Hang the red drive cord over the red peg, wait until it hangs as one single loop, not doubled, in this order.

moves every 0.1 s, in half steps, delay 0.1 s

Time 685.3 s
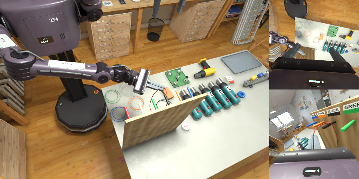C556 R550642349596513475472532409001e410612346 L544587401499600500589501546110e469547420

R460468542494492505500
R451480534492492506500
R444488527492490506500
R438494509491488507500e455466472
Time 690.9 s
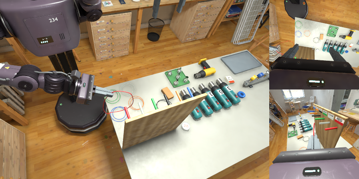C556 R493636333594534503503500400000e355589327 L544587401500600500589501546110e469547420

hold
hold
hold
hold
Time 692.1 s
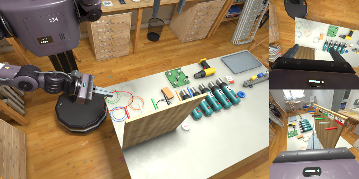C556 R493636333594534503503500400000e355589327 L544587401500600500589501546110e469547420

hold
hold
hold
hold
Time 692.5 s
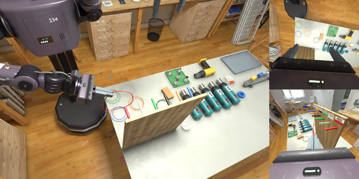C556 R493636333594534503503500400000e355589327 L544587401500600500589501546110e469547420

hold
hold
hold
hold
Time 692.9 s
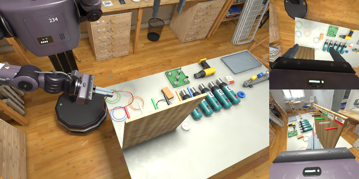C556 R493636333594534503503500400000e355589327 L544587401500600500589501546110e469547420

hold
hold
hold
R499506486
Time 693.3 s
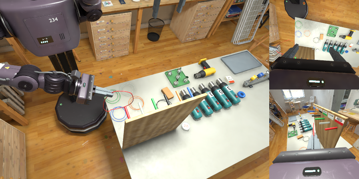C556 R493636333594534503503500400000e355589327 L544587401500600500589501546110e469547420

R501514469
R505518455
R510518448
R514514448e525514496
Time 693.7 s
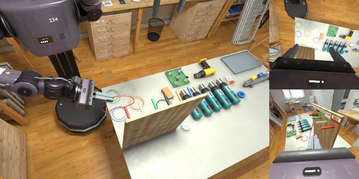C556 R494638328594534503503500400000e356591326 L544587402500600500589501546110e469547420

R515512452e526512497
R516508456499500498500e526516497
R512512464
R505518478
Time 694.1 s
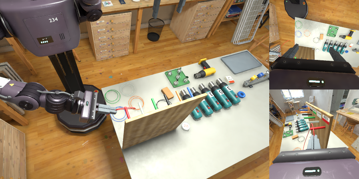C556 R498642315594534503503500400000e361594325 L544587401500600500589501546110e469547420

R499522493
R496514501
hold
hold
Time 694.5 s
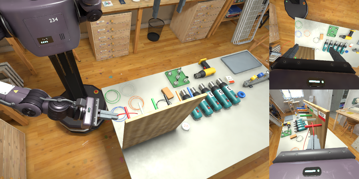C556 R500646312594534503503500400000e363597325 L544587401500600500589501546110e469547420

hold
hold
hold
hold
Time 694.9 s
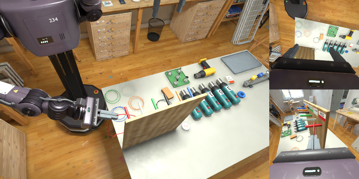C556 R499646312594534503503500400000e363597325 L544587401500600500589501546110e469547420

R497498502500500500524
hold
hold
hold
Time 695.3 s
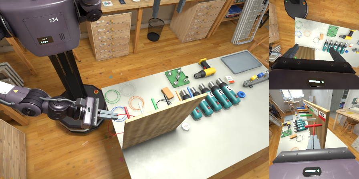C556 R499646312594534503503500400007e363597325 L544587401500600500589501546110e469547420

hold
hold
hold
R483494501
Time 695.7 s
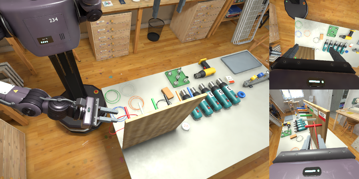C556 R499646312594534503503500400024e363597325 L544587401500600500589501546110e469547420

R464486503
R449482510
R442482521
R439482536
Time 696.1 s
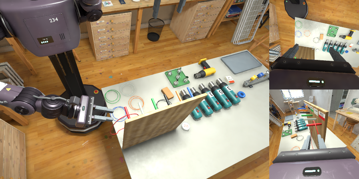C556 R493644313594534503503500400024e356595325 L544587401499600500589501546110e469547420

R439482546e445480511
R448486541e455484511
R464490532
R481494518
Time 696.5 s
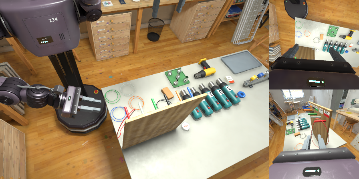C556 R482641320594534503503500400024e343592327 L544587401500600500589501546110e469547420

R492498506
hold
hold
hold
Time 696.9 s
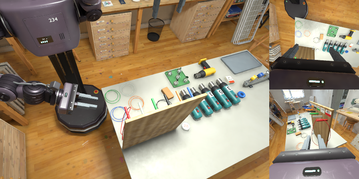C556 R478640323594534503503500400024e341591328 L544587401500600500589501546110e469547420

hold
hold
hold
hold
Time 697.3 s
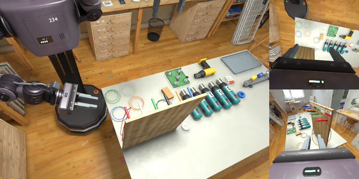C556 R478640323594534503503500400024e341591328 L544587401500600500589501546110e469547420

hold
hold
hold
hold
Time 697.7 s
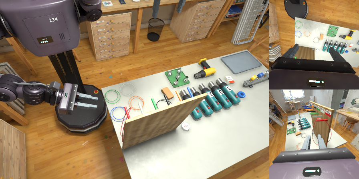C556 R478640323594534503503500400024e341591328 L544587401500600500589501546110e469547420

hold
hold
hold
hold
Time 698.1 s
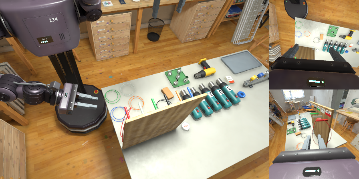C556 R478640323594534503503500400024e341591328 L544587401500600500589501546110e469547420

hold
hold
hold
hold
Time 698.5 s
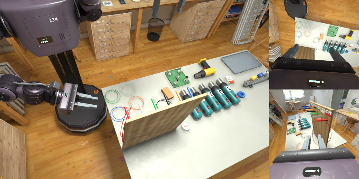C556 R478640323594534503503500400024e341591328 L544587401500600500589501546110e469547420

hold
hold
hold
hold
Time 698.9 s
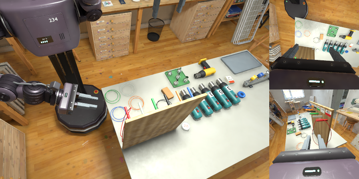C556 R478640323594534503503500400024e341591328 L544587401500600500589501546110e469547420

hold
hold
hold
hold
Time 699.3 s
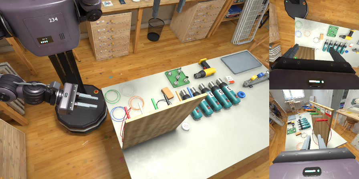C556 R478640323594534503503500400024e341591328 L544587401500600500589501546110e469547420

done
